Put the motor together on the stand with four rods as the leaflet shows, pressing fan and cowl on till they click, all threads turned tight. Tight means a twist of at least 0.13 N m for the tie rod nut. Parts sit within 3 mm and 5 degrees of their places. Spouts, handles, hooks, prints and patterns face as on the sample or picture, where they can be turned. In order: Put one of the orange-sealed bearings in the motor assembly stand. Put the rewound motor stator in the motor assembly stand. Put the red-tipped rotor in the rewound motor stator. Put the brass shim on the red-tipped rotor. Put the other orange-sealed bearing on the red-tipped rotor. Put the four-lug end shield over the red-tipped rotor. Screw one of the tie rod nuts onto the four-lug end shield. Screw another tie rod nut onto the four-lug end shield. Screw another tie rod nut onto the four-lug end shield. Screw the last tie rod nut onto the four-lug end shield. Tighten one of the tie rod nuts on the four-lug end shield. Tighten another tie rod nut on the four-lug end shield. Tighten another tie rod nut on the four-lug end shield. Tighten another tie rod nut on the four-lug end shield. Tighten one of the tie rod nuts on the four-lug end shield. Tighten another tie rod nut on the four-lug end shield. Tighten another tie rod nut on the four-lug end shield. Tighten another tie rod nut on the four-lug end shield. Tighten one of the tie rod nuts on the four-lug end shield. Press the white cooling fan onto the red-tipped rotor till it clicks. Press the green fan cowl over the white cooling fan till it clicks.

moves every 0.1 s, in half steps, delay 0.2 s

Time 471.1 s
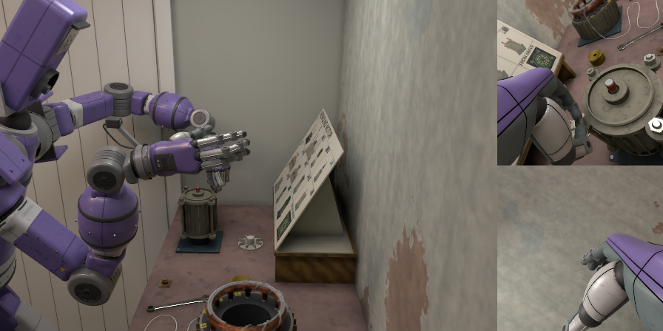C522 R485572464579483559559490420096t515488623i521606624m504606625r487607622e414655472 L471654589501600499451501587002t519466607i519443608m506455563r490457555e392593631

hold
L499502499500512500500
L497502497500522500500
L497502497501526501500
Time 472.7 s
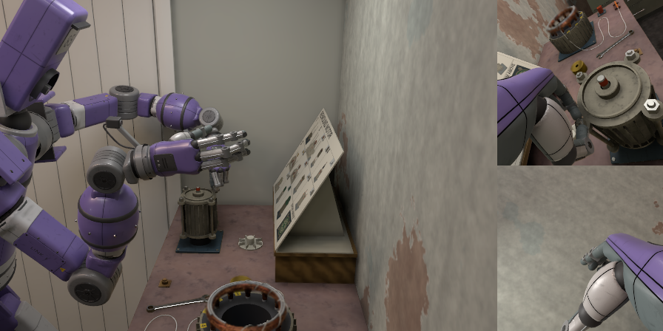C522 R485572464579483559559490420096t515488623i521606624m504606625r487607622e414655472 L471654589500600499472501596004t520468607i518442609m506455563r490457556e397594628

L487448493500484500500t499503500m500501506r500501505
L469462477501460501500t498501499r500503506
L453486459501438501500i500499499m500500506r500502507e430478534
L443498452500430500500m500500506r500501505e430478531
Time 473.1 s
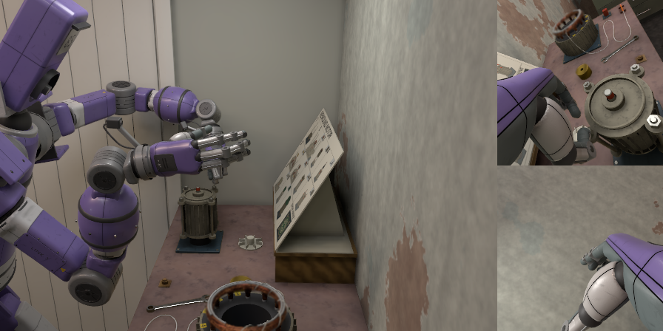C522 R485572464579483559559490420096t515488623i521606624m504606625r487607622e414655472 L470646588500600499467501594011t520472607i518436608m506456565r490458558e394590629

L446498452497434500500t499500500r500500504
L449498452497434500500
L449504452499434501500m500500501e477510511
Re504502502 L447506453499434501500e496520504
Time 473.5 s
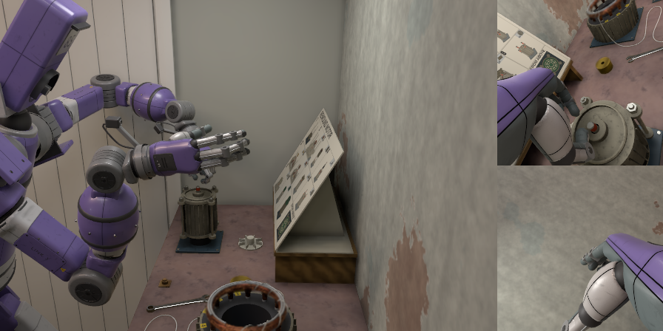C522 R485571464579482559559490420096t515488623i521606624m504606625r487607622e414655472 L459644579500600500428500569010t518471606i518435608m506456573r490460565e381586635

Re500500503 L461514465499446501500e508522500
L483526483499470499500
L494536494
L499534499500498500500
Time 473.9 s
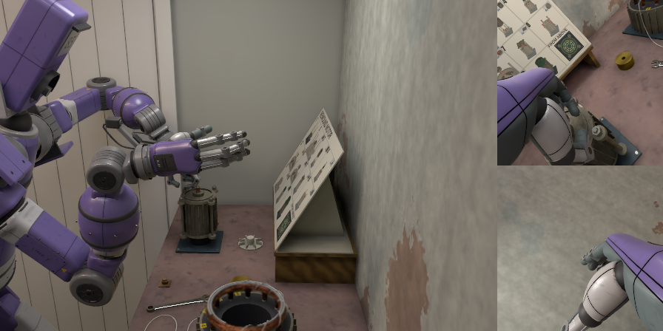C522 R485572464579482559559490419096t515488623i521606624m504606625r487607622e415655472 L449646570500600500405500531011t517471606i518435608m506456574r490460566e378589636

L499522499
hold
hold
hold
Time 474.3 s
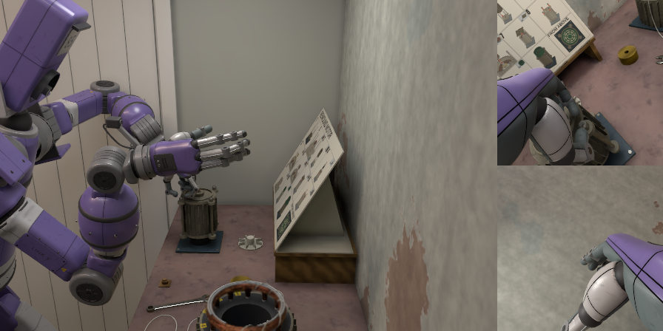C522 R485572464579483559559490420096t515488623i521606624m504606625r487607622e415655472 L448652569500600499403500526011t517471606i518435608m506456574r490460566e380592636

L503504500t500498500i500501500
L503508500t500496499i500504499m500500499r500500499
L501510501501500501500t500499500i500501500m500500501r500500501
L501510501r500500501
